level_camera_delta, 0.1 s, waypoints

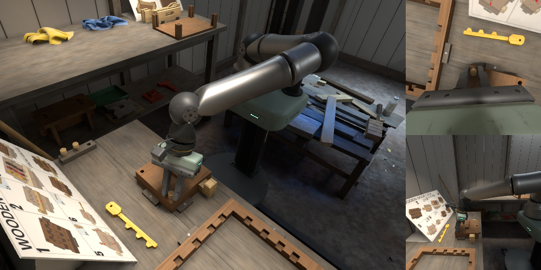R -45 555 410, -14 94 -31, -91 0 41, 22. Base. Camera 622, 4 66 75, 100 -6 0

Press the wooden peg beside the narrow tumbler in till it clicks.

R498484500500500501500 B500500500
